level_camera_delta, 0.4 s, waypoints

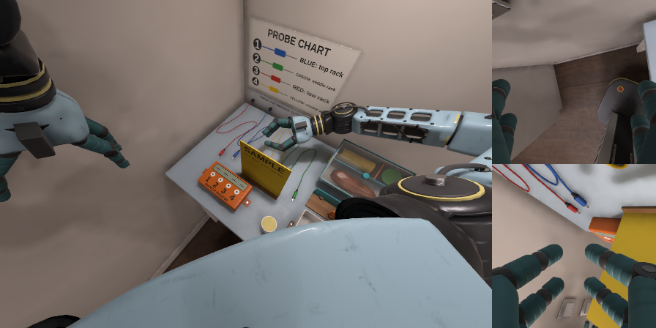R 78 432 349, -91 42 1, 16 36 -92, 19, tips 19 -18 131, 19 18 131, -19 18 131, -19 -18 131. L -273 218 123, -42 90 -8, 71 39 58, 112, tips 19 66 131, 19 -66 131, -19 -66 131, -19 66 131. Base. Head -20 60. Camera 553, 0 86 50, 100 0 0

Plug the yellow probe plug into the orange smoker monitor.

R512515472491460474499t500501500m500500500 L500500500 B500500500
